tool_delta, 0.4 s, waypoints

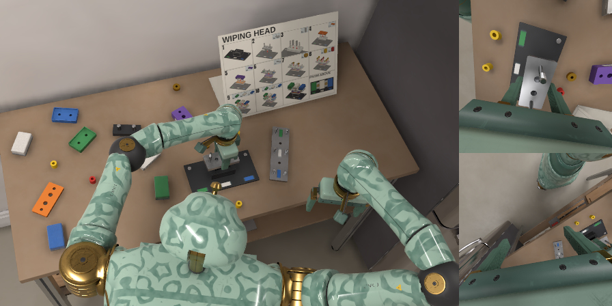R 373 1199 545, 0 100 0, -100 0 8, 110. L 107 1416 801, 0 100 -1, -35 1 94, 50. Base. Camera 1506, 8 86 50, 100 -9 0

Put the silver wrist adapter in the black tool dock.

R500500500 L491502507499499504490 B500500500
